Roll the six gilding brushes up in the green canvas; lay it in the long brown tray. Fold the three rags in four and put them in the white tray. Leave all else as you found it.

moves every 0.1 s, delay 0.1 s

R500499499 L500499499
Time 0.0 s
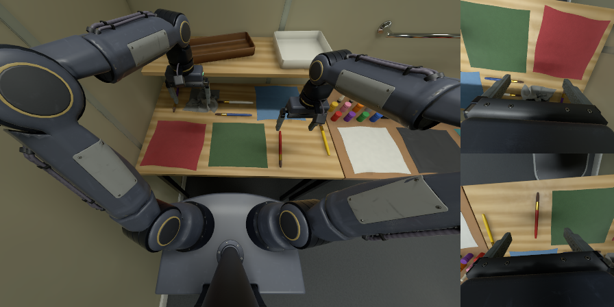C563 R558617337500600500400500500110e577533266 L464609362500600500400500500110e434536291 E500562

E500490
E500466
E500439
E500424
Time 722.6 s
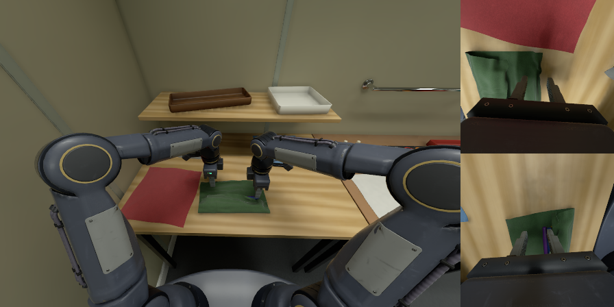C543 R526633338500600500499500400040e569543280 L482635352500600500501500600040e437548294 E500542

R502501503
R502501502
R502502502
R501503502
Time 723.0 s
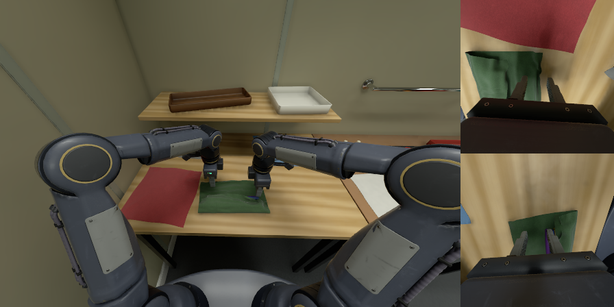C543 R527633339500600500499500400040e569543281 L482635352500600500501500600040e437548294 E500542

R501503502
R500503502
R500503501
hold
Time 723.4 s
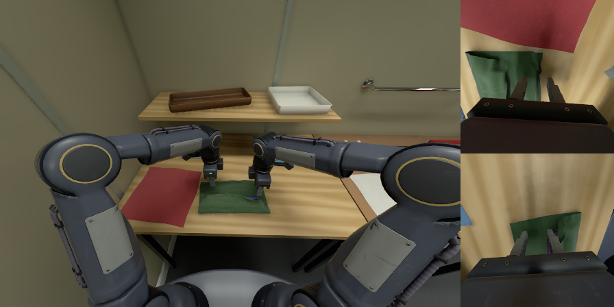C543 R527635340500600500499500400040e569544282 L482635352500600500501500600040e437548294 E500542

R500500500
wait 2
R500501500
R500502501
R500503502
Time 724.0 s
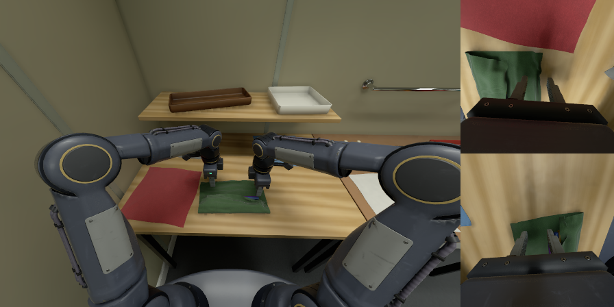C543 R527636341500600500499500400040e569544283 L482635352500600500501500600040e437548294 E500542

R500503502
R500504501
R500505501
R499506503
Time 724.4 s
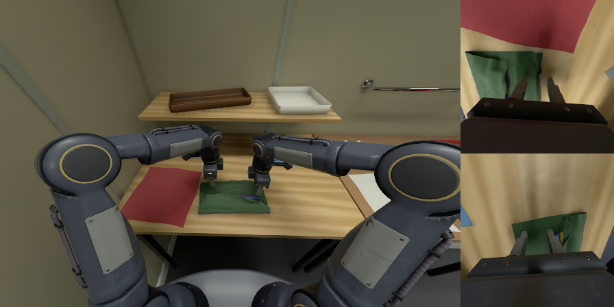C543 R527636342499600500499500400040e569545284 L482635352500600500501500600040e437548295 E500542

R499506503
R499506502
R499505501
R499504500
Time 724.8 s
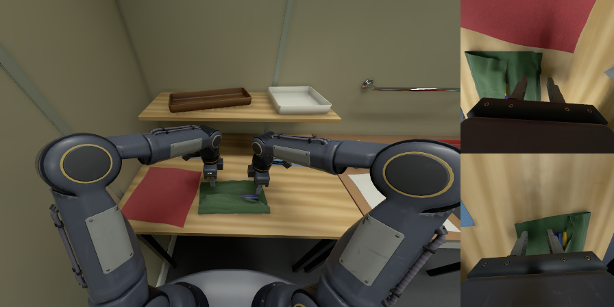C543 R527637344500600500499500400039e568545286 L482636352500600500501500600040e437548295 E500542

R499501500
R499499500
hold
hold
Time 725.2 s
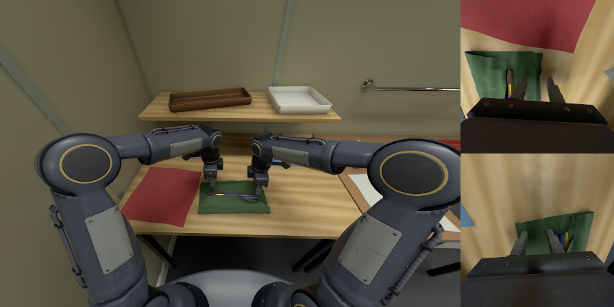C543 R527638344500600500499500400040e568545286 L482635352500600500501500600040e437548294 E500542

hold
R500497499500500500485 L499498498500500500491
R501495499 L498496497
R502493498 L496494495
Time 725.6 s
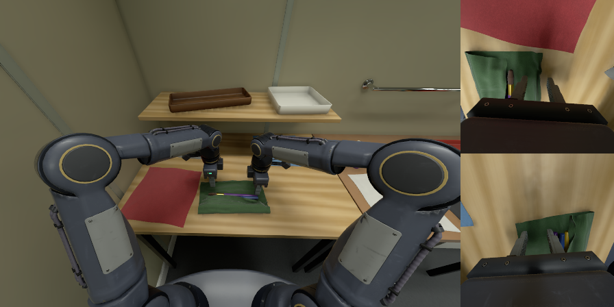C543 R527637344500600500499500400040e568545285 L481635352500600500501500600039e436548294 E500542

R503491498 L495493493
R504490497 L495494491
R505490495 L494495490
R507491492 L493497488
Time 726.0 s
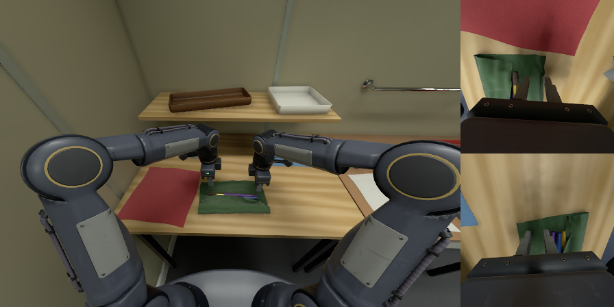C543 R528634343500600500499500400025e569544283 L480633349500600500501500600031e435547291 E500542

R508491490 L493497487
R508492488 L493498484
R507494487 L492498483
R506497485 L493499483
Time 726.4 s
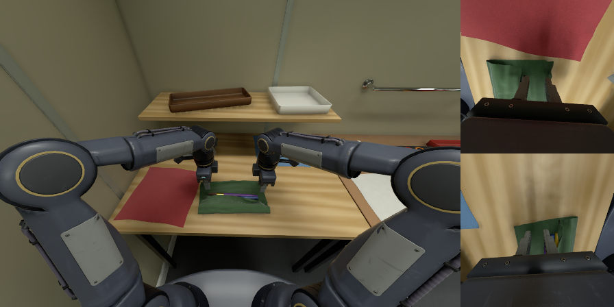C543 R531630339500600500499500400025e572543277 L476632343500600500501500600031e431544285 E500542

R505499484 L494499485
R504499483 L496500486
R503500483 L498500487
R502500485 L499501489
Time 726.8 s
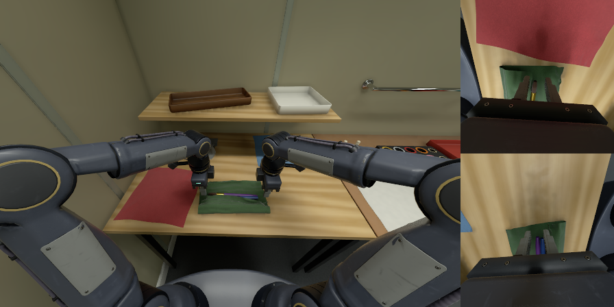C543 R533630332500600500499500400025e573541271 L474632337500600500501500600031e429543280 E500542

R501501488 L499503490
R500503490 L500505491
R500506492 L500505492
R500508495 L500505495
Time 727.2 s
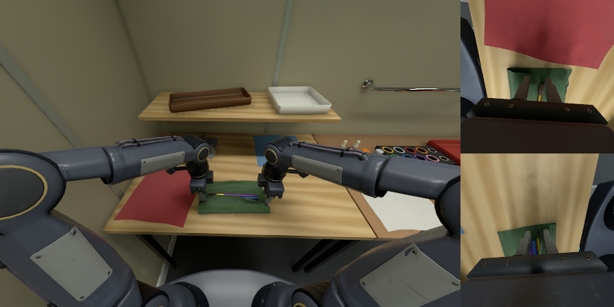C543 R534631328500600500499500400025e574541268 L474634333500600500501500600031e429542278 E500542

R500509496 L500505497
R500508497 L500505498
R500507498 L499505498
R500506499 L499505499
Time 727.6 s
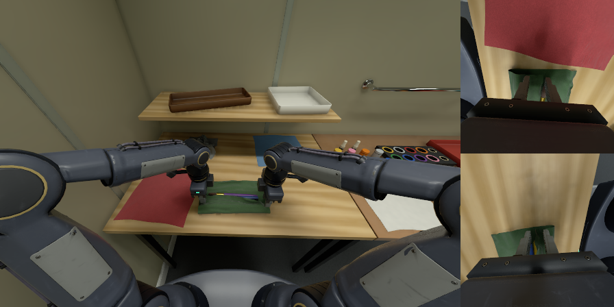C543 R534635326500600500499500400025e574541269 L474636332500600500501500600031e429542279 E500542

R500505499 L500505499
R500505499 L500504499
R500504499 L500503499
R500503499 L500502499
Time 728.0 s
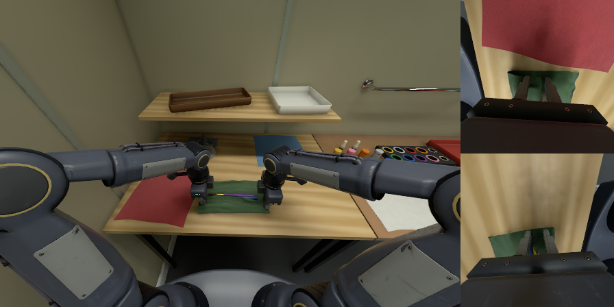C543 R534637326500600500499500400025e574541270 L473638332500600500501500600031e429542280 E500542

R500502499 L500502499
hold
R500500500
hold
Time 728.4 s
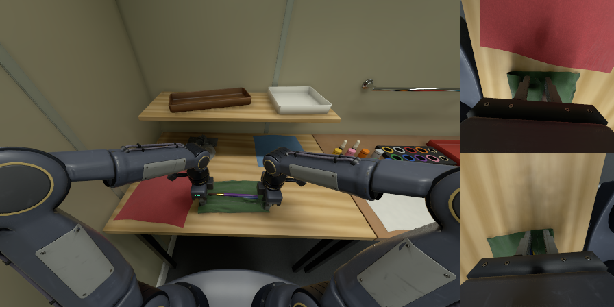C543 R534638326500600500499500400025e574541271 L473639332500600500501500600031e429543280 E500542

hold
hold
R500499499500500500497 L500500499500500500497
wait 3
R500500499
R500500499500500500497 L500499500500500500497
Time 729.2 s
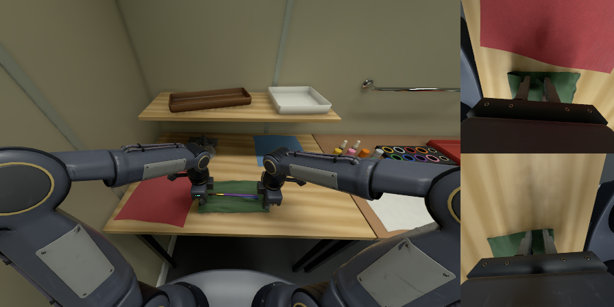C543 R534638326500600500499500400022e574541271 L473639332500600500501500600028e429543280 E500542

hold
R500499499500500500497 L500500499501500500497
L500500499
R500499499500500500497 L500499499500500500497
